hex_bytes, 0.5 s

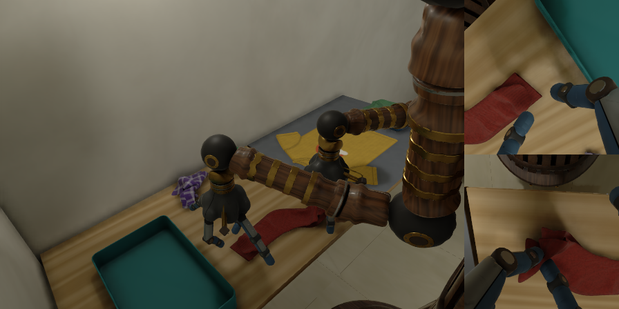R 239 702 720, 0 100 0, -100 0 5, 0, tips 0 -10 180, 116 0 177, -1 10 179, -116 0 177. L -63 662 567, -1 100 1, -68 0 -73, 38, tips 0 29 179, 146 0 158, 0 -28 179, -146 0 158. Base. Camera 778, -4 57 82, 100 8 0

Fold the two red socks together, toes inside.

7FD8337D4800800800FFF8008008008008008008008008008008008007F68BA79B800800800CE3800800800800800800800800800800800800800800800
